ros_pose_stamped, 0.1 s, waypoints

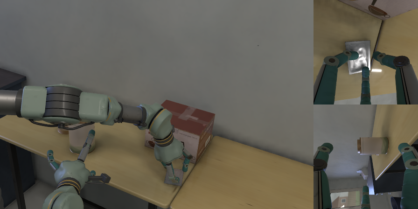R 432 191 124, 26 96 -8, -50 6 -86, 142, tips 0 -82 147, 71 41 147, -71 41 147. L 745 150 26, 38 1 -93, 93 3 38, 36, tips 0 26 147, 23 -13 146, -22 -13 146. Camera 363 -625 749, 31 82 -48, 95 -31 7
right_pose: {position: {x: 0.4316, y: 0.1909, z: 0.1238}, orientation: {x: -0.680, y: 0.281, z: 0.089, w: 0.671}}
right_gripper: {position: 0.1421}
right_thumb: {thumb_x: 0.0000, thumb_y: -0.0819, thumb_z: 0.1467}
right_index: {index_x: 0.0707, index_y: 0.0408, index_z: 0.1467}
right_middle: {middle_x: -0.0708, middle_y: 0.0408, middle_z: 0.1467}
left_pose: {position: {x: 0.7448, y: 0.1503, z: 0.0260}, orientation: {x: 0.684, y: 0.704, z: 0.138, w: 0.134}}
left_gripper: {position: 0.0359}
left_thumb: {thumb_x: 0.0000, thumb_y: 0.0257, thumb_z: 0.1467}
left_index: {index_x: 0.0227, index_y: -0.0130, index_z: 0.1464}
left_middle: {middle_x: -0.0224, middle_y: -0.0133, middle_z: 0.1464}

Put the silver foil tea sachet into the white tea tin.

right_pose: {position: {x: 0.4313, y: 0.1912, z: 0.1239}, orientation: {x: -0.682, y: 0.284, z: 0.086, w: 0.668}}
right_thumb: {thumb_x: 0.0000, thumb_y: -0.0818, thumb_z: 0.1467}
right_index: {index_x: 0.0707, index_y: 0.0408, index_z: 0.1468}
right_middle: {middle_x: -0.0707, middle_y: 0.0408, middle_z: 0.1468}
left_pose: {position: {x: 0.7447, y: 0.1496, z: 0.0232}, orientation: {x: 0.684, y: 0.705, z: 0.135, w: 0.131}}
left_gripper: {position: 0.0349}
left_thumb: {thumb_x: 0.0000, thumb_y: 0.0256, thumb_z: 0.1464}
left_index: {index_x: 0.0219, index_y: -0.0124, index_z: 0.1468}
left_middle: {middle_x: -0.0226, middle_y: -0.0136, middle_z: 0.1468}
